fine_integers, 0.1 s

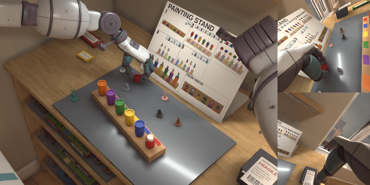R 706 -207 400, 12 1 -99, 99 -10 12, 119, tips 21 -14 152, 30 130 154, 6 130 155. L 746 352 40, -1 0 -100, -65 76 0, 24, tips 22 -35 153, 34 -78 155, 9 -80 155. Camera 55 -473 997, 46 55 -70, 76 -65 0
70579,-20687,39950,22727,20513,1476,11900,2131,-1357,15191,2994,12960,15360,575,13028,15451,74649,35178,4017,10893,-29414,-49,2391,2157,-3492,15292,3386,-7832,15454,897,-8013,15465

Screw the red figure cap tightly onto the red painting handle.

70501,-20711,40012,22724,20508,1485,11900,2125,-1353,15192,2996,12954,15362,572,13023,15453,73645,33671,7317,12415,-28802,-45,933,2266,-5040,14894,3271,-7156,15264,810,-7192,15226
